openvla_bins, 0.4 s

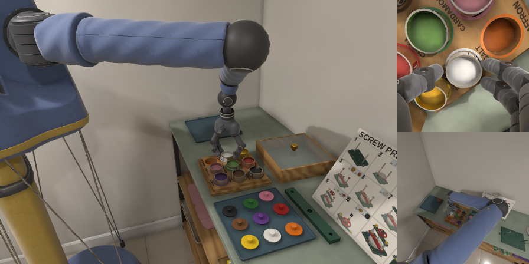R 130 93 1268, 6 87 49, -86 -21 47, 57, tips 0 -41 177, 15 39 178, -15 39 178. Camera 749, -6 -88 -47

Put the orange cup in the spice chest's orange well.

132 83 138 128 128 128 97 128 128 128 128 128 128 128 128 128
